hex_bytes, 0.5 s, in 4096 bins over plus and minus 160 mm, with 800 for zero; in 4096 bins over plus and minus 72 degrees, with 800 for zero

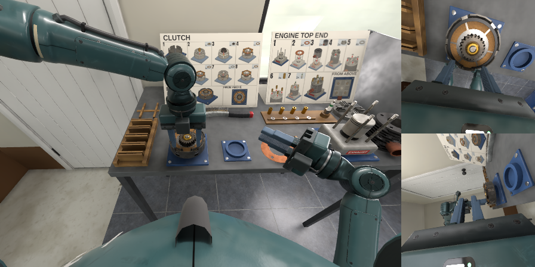R 171 297 285, -78 -1 62, -1 100 0, 16. L -43 347 304, 1 100 -2, 100 -1 4, 60. Base. Camera 433, 0 72 70, 100 0 0

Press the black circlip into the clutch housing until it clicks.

800800800800800800DB79C880581E800800800405800800800
